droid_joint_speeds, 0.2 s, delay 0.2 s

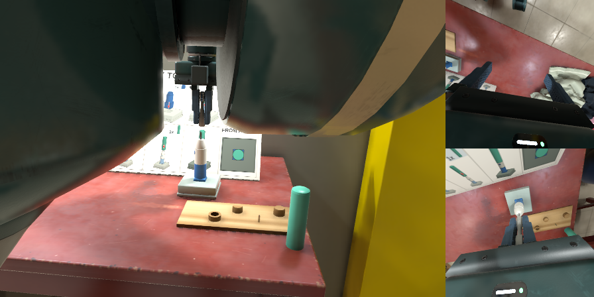R joints 85 25 -75 67 -99 100 50, 575 -168 174, -1 0 -100, -17 -99 0, 13. L joints 91 46 -64 111 -79 115 -112, 399 196 294, 0 0 -100, 0 100 0, 110. Torso joints 333. Base. Camera -99 -166 301, 96 -7 -28, -6 -100 3

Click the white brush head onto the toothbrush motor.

[-0.04, 0.00, -0.02, 0.01, -0.02, -0.04, 0.00, 1.00, 0.00, 0.00, 0.00, 0.00, 0.00, 0.00, 0.00, 0.00, 0.000, 0.000, 0.000, 0.00]
